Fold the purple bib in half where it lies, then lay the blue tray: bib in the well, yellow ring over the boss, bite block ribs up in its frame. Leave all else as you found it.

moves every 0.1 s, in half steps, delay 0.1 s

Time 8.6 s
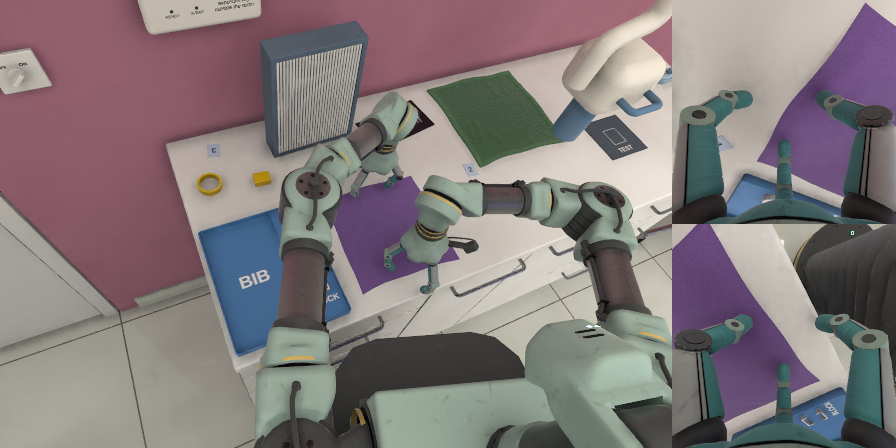C559 R560706347504599490437494422080t500452646i541524646m459524646e627647350 L537706407496599509599505485080t500548647i541476647m459476646e500639342

hold
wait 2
R500500498 L497500494
R500504498 L497504496
R499506496 L497506496
R499506496 L497508496
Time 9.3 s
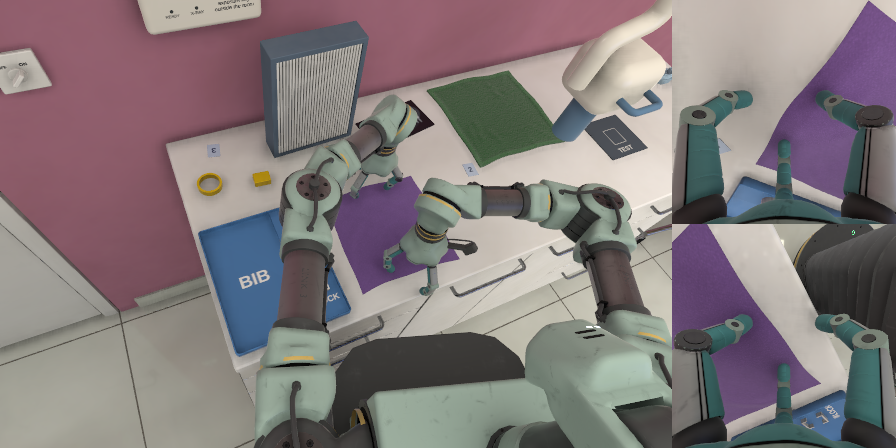C559 R560707347504599490437494422080t500452646i541524646m459524647e627648350 L537707406496599510599505485080t500548647i541476647m459476646e500640342

R499506496 L499506496
L499508496
hold
R500504498 L497506496
Rm499502501
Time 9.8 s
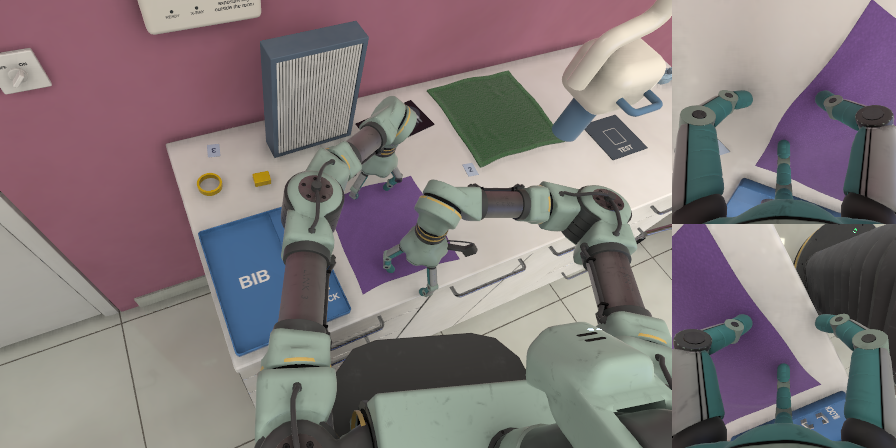C559 R560707347503600491437494422079t500452646i541524646m459523646e628648349 L537708407496599510599505485080t500548646i541476647m459476646e501641342

hold
Rt500500501 Lm499500501
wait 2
R500504498t500508500i493496500m507496501 L499506494t500492500i493504500m507504501
R498504502t500512500i490494500m510494500 L501506490t500488500i490506500m510506500
R497504506t500512500i490494500 L502506488t500488500i490506500
R497504508t500513500i489494500m500499500 L502506488t500488500i490506500m510507500
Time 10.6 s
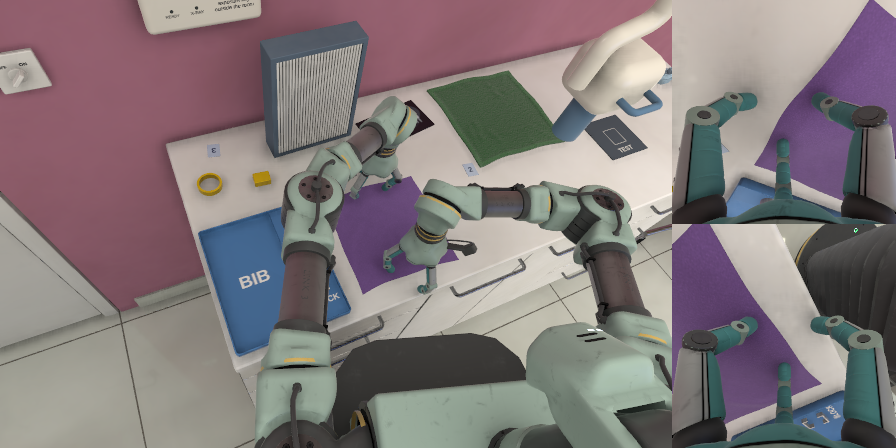C559 R559707348503600491437495422068t500460647i535520647m461524647e627648349 L537708406496600509599505485068t500542647i535480647m463477646e501641342

R497504508t500513500i489494500 L500506486t500501500i490506500m510507500
R493504509t500513500i489494500 L500506484i490506500m510507500
R491506509t500514499i489494500 L500506482i489506500m510507500
R491504509t500514499i489494500 L502506482i489506500m510507500
R493504509500500500500t500505499i497498499m500497500 L502506484i490506500m510506500
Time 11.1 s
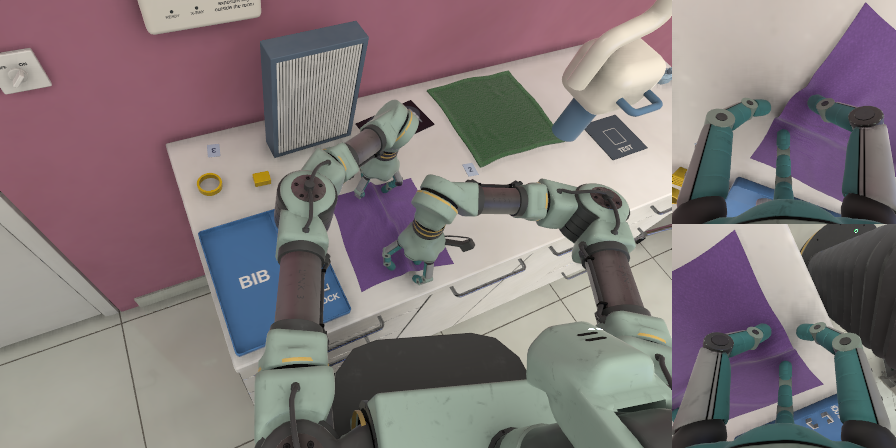C559 R559707350504599490437495422042t500477647i520512647m465523646e626648350 L538708404496599510599505485044t500539646i521488647m477486646e498641342

Rt500505498i493496497m508492499 L502506488i495503499m510506500
Rt500509496i488493493m515487497 Li496502500m504503500
Rt500512495i485491492m517486495 Lm504503500
Lt500496500i494503498m504503498
Rt500507498i492496497m509494497 Lt500490498i488507493m510507494
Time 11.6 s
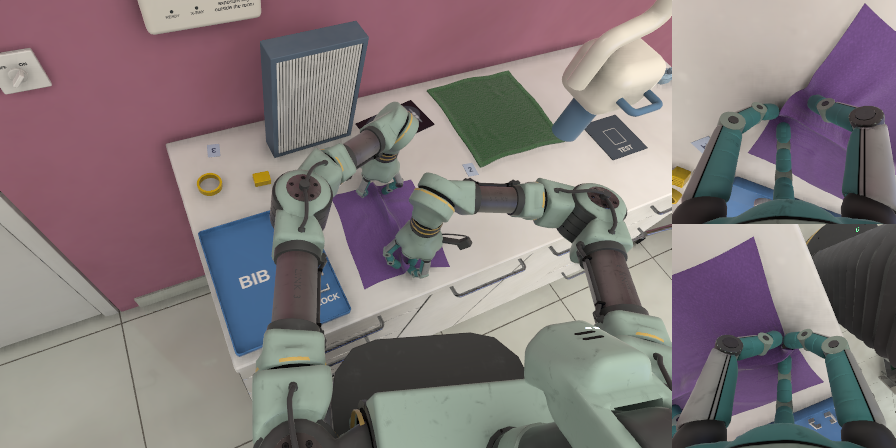C559 R558708351504599490437495422009t500491642i505503640m481512643e626648350 L538708403497599510599505485030t500538646i513492647m486491647e496641342

R500498498i495497498 Lt500486497i484510490m515509491
Rt500505499m503498500 Lt500487497i487508492
Rt500506498i494495498m503498500 Lt500490498
Rt500507497i494495497m503498499 Lt500493499i490503496m510503496
Ri493494497m504498499 Lt500495499i489503495m511503495
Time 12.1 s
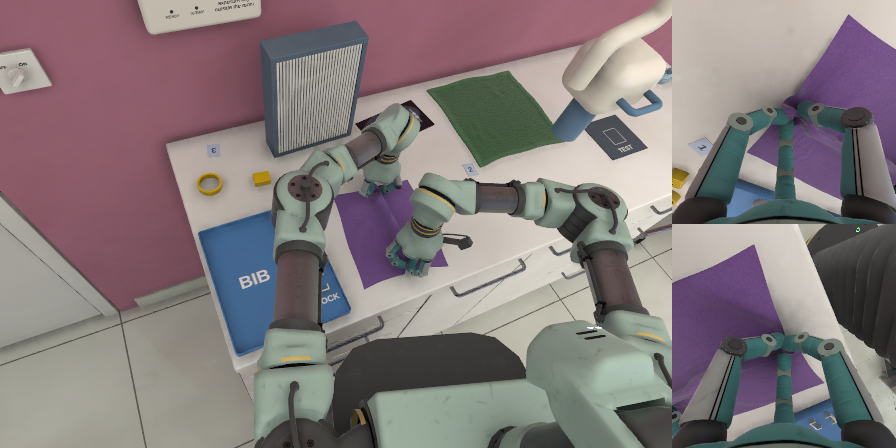C559 R558708351504599490437495422002t500493643i502503641m486508642e626648350 L539709403497599510599505485008t500525643i504501641m493499642e496641342

Rt500508497i493494496 Lt500496499
Rm505497498 Lt500496499i488503494m513504494
R498498498t500509496i493493495 L497498494t500496499
R498496500i492493495m506496498 Li487502494
Rt500509495m506496497 L499496492t500497499i486502493m514503493
